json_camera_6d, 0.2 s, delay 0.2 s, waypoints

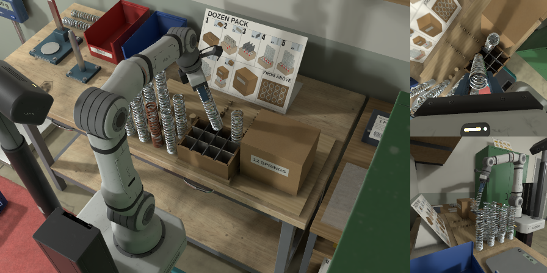R -7 -139 1417, 26 56 78, 28 73 -62, 40. Base. Camera 1300, -5 -64 -77
{"arm": {"position": [-0.007, -0.139, 1.417], "rotation": [0.925, -0.379, -0.034, 0.278, 0.733, -0.621], "gripper": 0.040}, "base": [0.000, 0.000, 0.000]}

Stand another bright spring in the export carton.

{"arm": {"position": [0.017, -0.126, 1.411], "rotation": [0.923, -0.382, -0.042, 0.275, 0.732, -0.624], "gripper": 0.033}, "base": [0.000, 0.000, 0.000]}
